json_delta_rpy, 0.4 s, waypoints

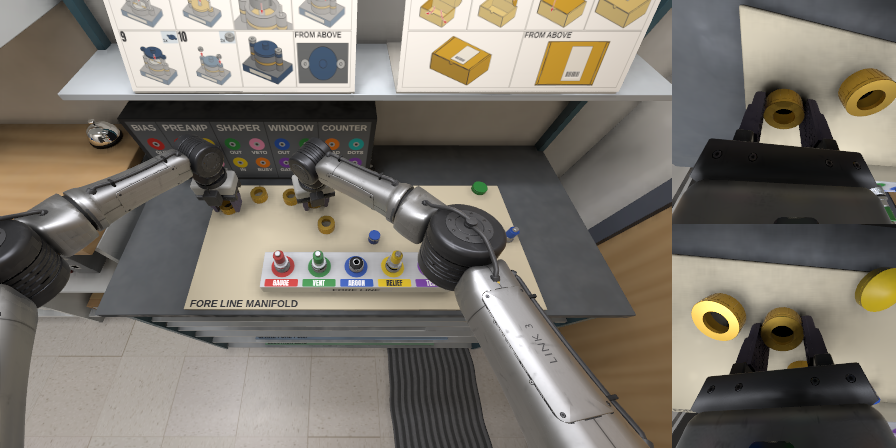R 652 57 27, 14 3 -99, 26 -97 0, 42. L 639 289 30, 0 0 -100, 0 -100 0, 44. Base. Head 0 59. Camera 228 0 604, 52 0 -85, 0 -100 0

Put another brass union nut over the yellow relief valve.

{"right": {"position": {"x": -5.0, "y": -5.0, "z": 20.0}, "rotation": {"roll": -1.3, "pitch": 0.1, "yaw": 7.1}, "grip": 0.34}, "left": {"position": {"x": -0.8, "y": -0.6, "z": 0.9}, "rotation": {"roll": 0.2, "pitch": 0.2, "yaw": -0.4}, "grip": 0.36}, "base": {"forward": 0.0, "left": 0.2, "turn_left": 0.0}, "head": {"pan": -0.1, "tilt": 0.0}}
